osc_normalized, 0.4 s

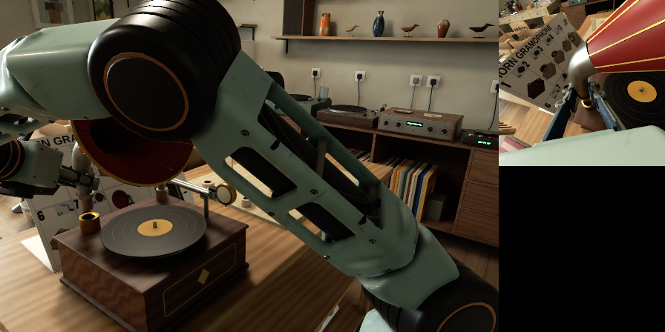R 642 38 1024, 34 -78 -53, -92 -40 0, 25. Base. Camera 7 384 1291, 54 -77 -33, -82 -58 2

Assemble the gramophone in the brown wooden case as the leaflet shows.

[-0.002, -0.003, -0.031, 0.003, 0.011, -0.001, 1.00, 0.000, 0.000, 0.000]
